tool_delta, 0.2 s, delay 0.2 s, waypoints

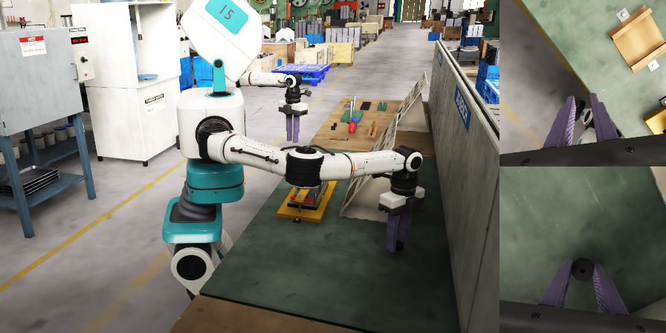R 397 640 1005, 0 100 0, 86 0 52, 36. L 173 551 1742, 0 100 0, 66 0 -75, 26. Base. Camera 668, -1 36 93, 100 3 0

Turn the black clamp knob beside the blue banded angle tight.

R562484461500500450464 L487528490500500443500 B500500500
